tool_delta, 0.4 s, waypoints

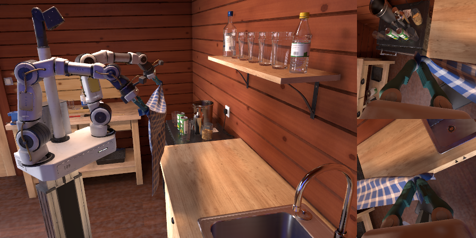R -154 304 1065, 60 80 5, -1 7 -100, 2. L -136 295 1608, 44 79 44, 8 45 -89, 2. Camera 1678, -1 32 95, 100 3 0

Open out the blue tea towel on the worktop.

R500500500500500500498 L500500500500500500498
